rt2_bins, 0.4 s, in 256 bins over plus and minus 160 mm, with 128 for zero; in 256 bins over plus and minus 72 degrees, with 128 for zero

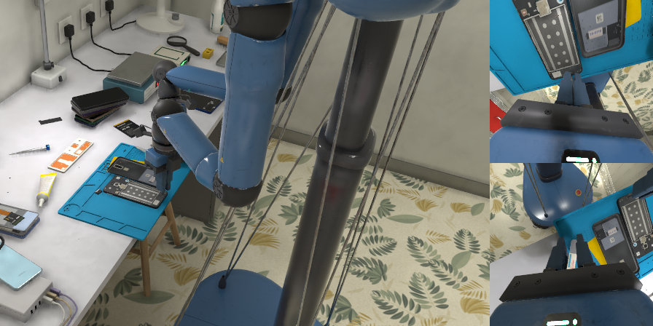R 349 -146 44, -34 33 -88, 25 93 26, 22. L 311 26 47, 0 0 -100, -45 -89 0, 6. Base. Camera -130 1092 989, 17 -79 -59, -94 -30 13

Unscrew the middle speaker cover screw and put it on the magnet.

0 128 128 128 128 128 128 196 128 128 128 128 128 169 255 128 128 128
